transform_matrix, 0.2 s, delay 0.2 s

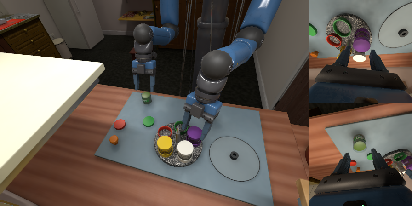R 437 -240 101, 34 1 -94, -4 100 0, 64. L 614 7 107, 31 -13 -94, 36 93 -1, 58. Base. Camera 920 16 553, -64 -29 -72, -31 94 -10
right matrix: -0.939 -0.037 0.341 0.437 -0.035 0.999 0.011 -0.240 -0.342 -0.001 -0.940 0.101; gripper: 0.064
left matrix: -0.876 0.365 0.314 0.614 0.341 0.931 -0.129 0.007 -0.340 -0.006 -0.940 0.107; gripper: 0.058
base: 0.000 0.000 0.000

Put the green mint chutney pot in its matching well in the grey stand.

right matrix: -0.940 -0.037 0.340 0.438 -0.035 0.999 0.011 -0.240 -0.341 -0.001 -0.940 0.100
left matrix: -0.876 0.365 0.314 0.609 0.341 0.931 -0.129 0.009 -0.340 -0.006 -0.941 0.096; gripper: 0.063
